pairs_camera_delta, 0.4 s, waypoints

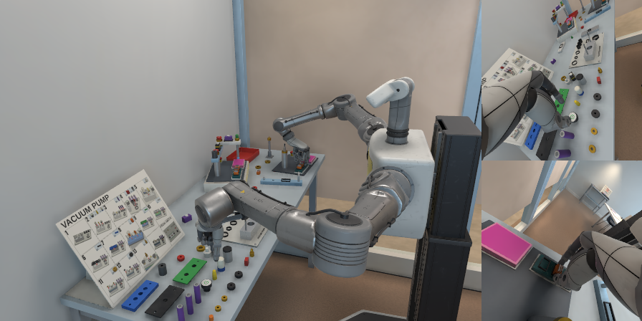R 319 14 2005, 5 93 37, 88 13 -46, 10, tips 16 32 134, 17 69 135, 7 48 68, -11 46 60. L -77 267 1119, 5 93 36, 31 33 -89, 18, tips 15 -27 134, 17 -75 135, 7 -47 80, -11 -44 71. Base. Camera 1583, -5 -93 -36

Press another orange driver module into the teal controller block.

R: position x=+0 y=+0 z=+0 grip=+10 thumb thumb_x=-1 thumb_y=-6 thumb_z=+0 index index_x=-1 index_y=+7 index_z=+0 middle middle_x=+0 middle_y=-2 middle_z=+9 ring ring_x=+0 ring_y=-3 ring_z=+8 | L: position x=+0 y=+0 z=+0 rotation rx=+0.1 ry=+0.0 rz=+0.0 grip=+1 thumb thumb_x=+0 thumb_y=+0 thumb_z=+0 index index_x=+0 index_y=+0 index_z=+1 middle middle_x=+0 middle_y=+0 middle_z=+0 ring ring_x=+0 ring_y=+0 ring_z=+0 | base forward=+0 left=+0 turn_left=+0.0
